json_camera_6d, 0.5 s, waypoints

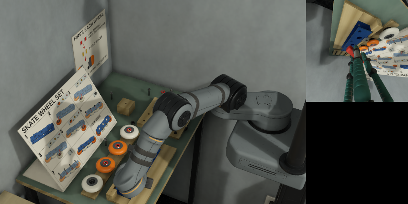R -73 252 1495, -2 8 100, -75 66 -7, 30. Base. Camera 1304, 1 -75 -66
{"arm": {"position": [-0.073, 0.252, 1.495], "rotation": [0.664, 0.747, -0.049, -0.748, 0.660, -0.072], "gripper": 0.030}, "base": [0.000, 0.000, 0.000]}

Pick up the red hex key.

{"arm": {"position": [-0.006, 0.259, 1.524], "rotation": [0.916, 0.307, 0.257, -0.337, 0.938, 0.082], "gripper": 0.000}, "base": [0.000, 0.000, 0.000]}
